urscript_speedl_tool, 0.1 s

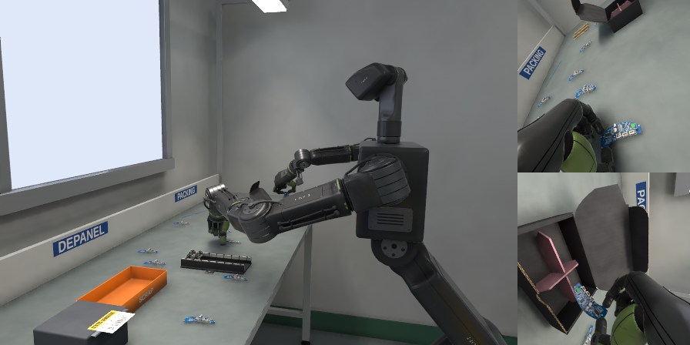R 127 349 1805, 23 75 62, -97 14 19, 8, tips 18 30 107, 18 61 108, 6 44 64, -10 42 58, -22 41 52. L -119 448 1374, 0 100 0, 5 0 -100, 10, tips 17 -28 107, 18 -63 108, 6 -44 74, -10 -40 66, -22 -39 60. Base. Camera 444, 0 14 99, 100 -1 0

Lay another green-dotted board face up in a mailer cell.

speedl(in_tool([0.000, 0.000, 0.000, 0.00, 0.00, 0.00]), a=5) # right
rq_move(245) # right
set_thumb([0.000, 0.000, 0.000]) # right
set_index([0.000, 0.000, 0.000]) # right
set_middle([0.000, 0.000, 0.000]) # right
set_ring([0.000, 0.000, 0.000]) # right
set_little([0.000, 0.000, 0.000]) # right
speedl(in_tool([0.000, 0.000, 0.000, 0.00, 0.00, 0.00]), a=5) # left
rq_move(234) # left
set_thumb([0.000, 0.042, 0.011]) # left
set_index([0.001, -0.030, 0.001]) # left
set_middle([0.000, 0.000, 0.000]) # left
set_ring([0.000, 0.000, 0.000]) # left
set_little([0.000, 0.000, 0.000]) # left
set_base([0.000, 0.000, 0.00])
